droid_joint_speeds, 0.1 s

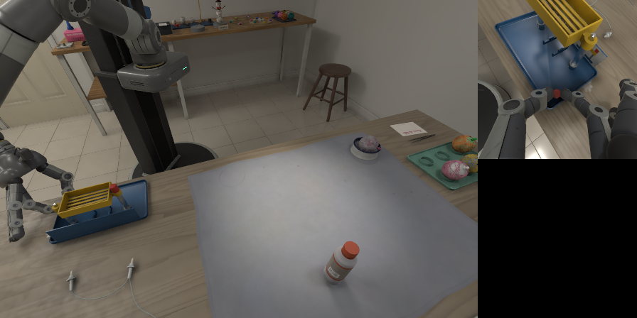R joints 69 57 -41 90 52 89 -82, 159 -618 779, 61 -6 -79, 2 -100 9, 10, tips 0 -19 175, 30 115 165, 0 15 177, -30 116 165. Torso joints 655. Base. Camera 770 -785 1273, -27 68 -68, 94 35 -3

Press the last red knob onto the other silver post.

[0.00, 0.00, 0.00, 0.00, 0.00, 0.00, 0.00, 1.00, 0.000, 0.000, 0.000, 0.000, -0.024, 0.013, 0.000, 0.000, 0.000, 0.000, -0.015, 0.010, 0.000, 0.000, 0.000, 0.00]
